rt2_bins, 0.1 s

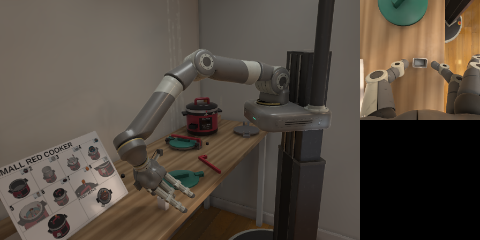R 580 262 65, -30 -36 -88, -77 63 0, 56, tips 0 -41 175, 30 123 159, 0 38 178, -30 125 157. Base. Camera 553 1142 607, -6 -96 -28, -100 8 -5

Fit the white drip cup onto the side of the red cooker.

0 127 127 124 128 128 127 162 128 128 128 128 128 128 128 128 128 128 128 128 128 128 128
